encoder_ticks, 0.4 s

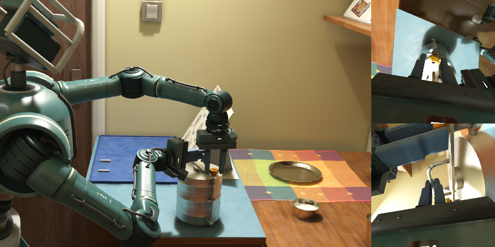R joints 50 5 -73 96 -26 -58 -17, 550 132 214, 91 40 -7, -7 -2 -100, 7. L joints 98 10 -99 59 101 -88 135, 570 51 194, 0 1 -100, -100 6 0, 33. Torso joints 375. Base. Camera 91 -1306 797, 26 92 -31, 97 -26 5
2616,2108,1214,3136,1751,1386,1851,7,3167,2157,916,2719,3197,1051,3586,33,375,0,0,2048

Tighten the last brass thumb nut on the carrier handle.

2617,2108,1214,3136,1752,1386,1850,0,3174,2156,905,2719,3210,1055,3938,33,374,0,0,2048
